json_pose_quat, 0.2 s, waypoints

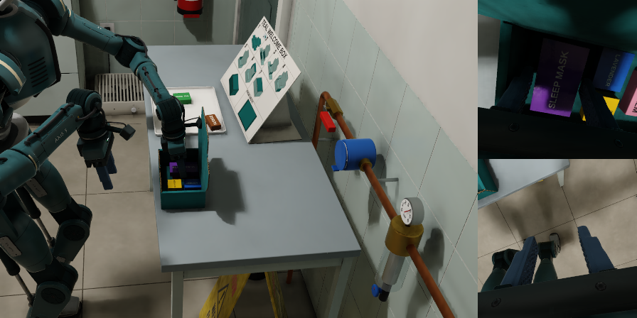R 332 -270 1025, 21 -1 -98, 0 -100 0, 50. L 490 50 814, 20 3 -98, 12 -99 0, 57. Base. Camera 561 -1388 1948, 5 80 -60, 100 -1 7
{"right": {"position": [0.332, -0.270, 1.025], "rotation": [0.002, 0.994, -0.001, 0.107], "gripper": 0.050}, "left": {"position": [0.490, 0.050, 0.814], "rotation": [0.007, -0.993, -0.059, -0.101], "gripper": 0.057}, "base": [0.000, 0.000, 0.000]}

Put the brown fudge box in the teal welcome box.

{"left": {"position": [0.490, 0.051, 0.852], "rotation": [0.006, -0.993, -0.060, -0.101], "gripper": 0.060}}
